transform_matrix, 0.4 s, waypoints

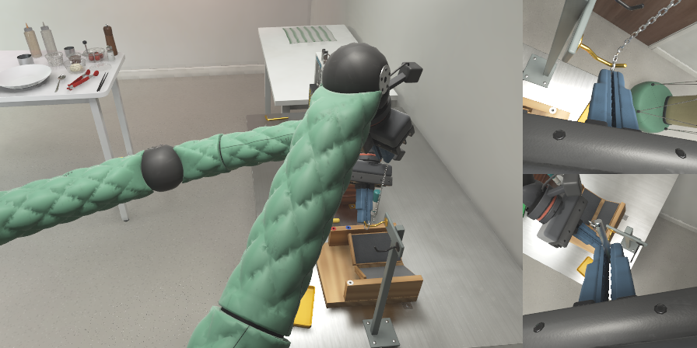R 1001 158 570, 45 30 -84, 56 -83 0, 4. L 1018 228 354, -18 -69 -70, -95 -7 31, 1. Camera 707 -415 981, 11 80 -60, 99 -15 -1
right matrix: 0.695 0.557 0.454 1.001 0.469 -0.830 0.301 0.158 0.544 0.003 -0.839 0.570; gripper: 0.004
left matrix: 0.264 -0.948 -0.177 1.018 -0.716 -0.070 -0.695 0.228 0.646 0.310 -0.698 0.354; gripper: 0.001

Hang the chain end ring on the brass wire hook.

right matrix: 0.694 0.558 0.456 1.007 0.463 -0.830 0.310 0.159 0.552 -0.004 -0.834 0.564; gripper: 0.000
left matrix: 0.258 -0.950 -0.176 1.024 -0.717 -0.066 -0.694 0.227 0.647 0.305 -0.699 0.350; gripper: 0.000
